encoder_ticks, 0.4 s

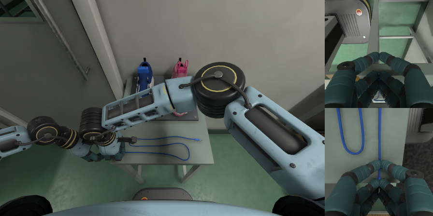R joints 89 -20 -109 81 -89 72 101, 302 173 837, 0 -1 -100, -100 0 0, 0, tips 18 -3 131, 19 9 131, -19 6 131, -19 -6 131. L joints 67 92 -101 133 -91 48 32, 302 234 821, -1 -44 -90, 100 -3 0, 0, tips 19 7 131, 19 -6 131, -19 -8 131, -19 8 131. Torso joints 681. Base. Head 0 55. Camera 139 2 1371, 56 0 -83, 0 -100 0
3056,1816,809,2967,1037,2868,3200,0,18,-3,131,19,9,131,-19,6,131,-19,-6,131,2811,3091,902,3566,1017,2599,2412,0,19,7,131,19,-6,131,-19,-8,131,-19,8,131,681,0,0,2048,2049,2673

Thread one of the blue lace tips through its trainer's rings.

3083,1846,829,3014,1047,2884,3212,8,18,-13,131,19,14,131,-19,14,131,-19,-13,131,2811,3092,902,3567,1016,2600,2413,0,19,4,129,19,-1,129,-19,-4,129,-19,3,129,681,0,0,2048,2049,2673
